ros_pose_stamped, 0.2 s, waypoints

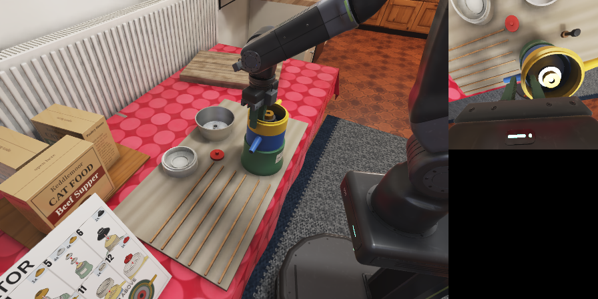R 454 -178 229, 0 1 -100, -53 -85 -1, 28. Base. Camera 458 432 687, 11 -71 -69, -99 -15 0
pose: {position: {x: 0.4544, y: -0.1778, z: 0.2293}, orientation: {x: -0.961, y: 0.278, z: 0.001, w: 0.005}}
gripper: {position: 0.0284}
base: {forward: 0.0000, left: 0.0000, turn_left: 0.000}

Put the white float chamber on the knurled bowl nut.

pose: {position: {x: 0.4582, y: -0.1789, z: 0.2499}, orientation: {x: -0.961, y: 0.278, z: 0.001, w: 0.004}}
base: {forward: -0.0001, left: 0.0002, turn_left: 0.000}
